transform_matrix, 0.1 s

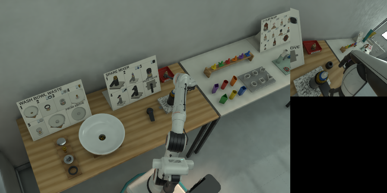R 435 -473 194, -3 -1 -100, 27 -96 0, 62, tips 22 9 176, 22 124 178, 9 62 105, -14 56 93, -31 56 84. Base. Camera -216 595 1752, 40 -43 -81, -62 -78 11
matrix: 0.963 0.268 -0.028 0.435 0.268 -0.963 -0.007 -0.473 -0.029 0.000 -1.000 0.194; gripper: 0.062; thumb: 0.022 0.009 0.176; index: 0.022 0.124 0.178; middle: 0.009 0.062 0.105; ring: -0.014 0.056 0.093; little: -0.031 0.056 0.084
base: 0.000 0.000 0.000

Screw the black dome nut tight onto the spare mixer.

matrix: 0.868 0.497 -0.012 0.437 0.497 -0.868 -0.011 -0.505 -0.016 0.004 -1.000 0.169; gripper: 0.063; index: 0.022 0.123 0.178; ring: -0.014 0.057 0.094; little: -0.030 0.056 0.084
